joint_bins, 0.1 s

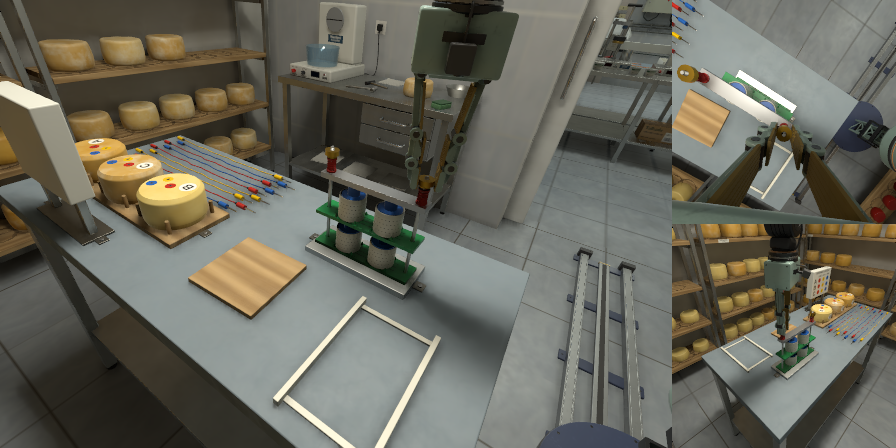R joints -16 27 111 0 41 82, 690 186 248, 0 0 -100, -91 -42 0, 28. Torso joints 164. Base. Camera 529 717 496, 45 -70 -56, -82 -57 6

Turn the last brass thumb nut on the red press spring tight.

128 128 128 127 128 160 32 128 128 128 128
